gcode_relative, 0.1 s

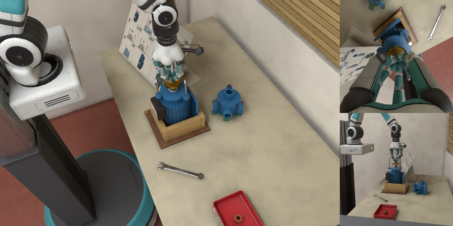R 448 -92 258, 0 0 -100, -100 -3 0, 4, tips 0 -9 144, 10 -6 145, 11 4 145, 3 10 144, -7 5 144. Base. Camera 230 -786 973, 17 60 -78, 93 -37 -8

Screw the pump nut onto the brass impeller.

G91 G1 X0.0 Y0.0 Z0.0 A0.0 B0.0 C0.0 S0.0
M100 (thumb) 0.0 -6.0 2.9
M100 (index) 8.4 -2.5 4.7
M100 (middle) 5.7 7.2 4.6
M100 (ring) -5.5 7.7 4.4
M100 (little) -9.2 -2.7 4.8
